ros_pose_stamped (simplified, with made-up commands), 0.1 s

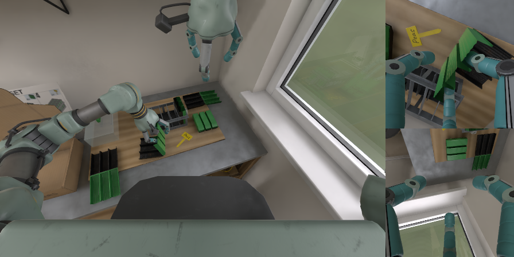R 445 -41 488, 28 -8 -96, 93 -24 29, 75, tips 0 -46 147, 39 22 147, -39 23 147. L 455 155 144, 4 -26 -96, -93 35 -13, 50, tips 0 33 147, 28 -16 147, -29 -17 146. Base. Head 0 54. Camera 99 2 679, 58 0 -81, 0 -100 0
right_pose: {position: {x: 0.4447, y: -0.0407, z: 0.4885}, orientation: {x: 0.784, y: 0.604, z: 0.087, w: 0.117}}
right_gripper: {position: 0.0748}
right_thumb: {thumb_x: 0.0000, thumb_y: -0.0459, thumb_z: 0.1467}
right_index: {index_x: 0.0390, index_y: 0.0224, index_z: 0.1466}
right_middle: {middle_x: -0.0394, middle_y: 0.0226, middle_z: 0.1466}
left_pose: {position: {x: 0.4547, y: 0.1552, z: 0.1440}, orientation: {x: 0.559, y: -0.819, z: 0.120, w: 0.059}}
left_gripper: {position: 0.0503}
left_thumb: {thumb_x: 0.0000, thumb_y: 0.0328, thumb_z: 0.1469}
left_index: {index_x: 0.0285, index_y: -0.0163, index_z: 0.1467}
left_middle: {middle_x: -0.0289, middle_y: -0.0174, middle_z: 0.1463}
base: {forward: 0.0000, left: 0.0000, turn_left: 0.000}
head: {pan: 0.002, tilt: 0.943}

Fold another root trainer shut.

right_pose: {position: {x: 0.4448, y: -0.0410, z: 0.4884}, orientation: {x: 0.784, y: 0.604, z: 0.087, w: 0.117}}
right_gripper: {position: 0.0753}
right_thumb: {thumb_x: 0.0000, thumb_y: -0.0463, thumb_z: 0.1470}
right_index: {index_x: 0.0391, index_y: 0.0223, index_z: 0.1467}
right_middle: {middle_x: -0.0395, middle_y: 0.0225, middle_z: 0.1466}
left_pose: {position: {x: 0.4537, y: 0.1626, z: 0.1472}, orientation: {x: 0.561, y: -0.822, z: 0.088, w: 0.041}}
left_gripper: {position: 0.0493}
left_thumb: {thumb_x: 0.0000, thumb_y: 0.0328, thumb_z: 0.1468}
left_index: {index_x: 0.0291, index_y: -0.0167, index_z: 0.1467}
left_middle: {middle_x: -0.0278, middle_y: -0.0168, middle_z: 0.1461}
base: {forward: 0.0001, left: 0.0000, turn_left: 0.000}
head: {pan: 0.001, tilt: 0.942}
